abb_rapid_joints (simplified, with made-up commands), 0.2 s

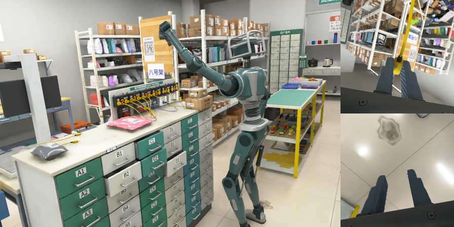R joints 2 57 -85 80 -164 25 -81, 93 -379 583, -1 -1 -100, 44 90 -1, 34. L joints 142 52 -84 43 137 -97 -34, 452 369 1591, 52 -78 -35, 83 56 -1, 13. Torso joints 486. Base. Camera -748 1808 1515, 63 -74 -24, -77 -64 -6
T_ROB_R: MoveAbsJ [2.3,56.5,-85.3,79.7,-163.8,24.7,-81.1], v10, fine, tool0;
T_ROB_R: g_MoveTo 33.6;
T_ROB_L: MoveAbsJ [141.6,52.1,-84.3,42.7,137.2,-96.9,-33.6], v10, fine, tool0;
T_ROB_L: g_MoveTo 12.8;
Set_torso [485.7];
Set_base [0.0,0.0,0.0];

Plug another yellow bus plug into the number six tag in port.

T_ROB_R: MoveAbsJ [2.2,56.5,-85.2,79.8,-163.9,24.8,-81.1], v80, fine, tool0;
T_ROB_L: MoveAbsJ [141.6,52.1,-84.3,42.7,137.2,-97.0,-33.7], v80, fine, tool0;
T_ROB_L: g_MoveTo 0.3;
Set_base [1.8,-13.9,0.1];
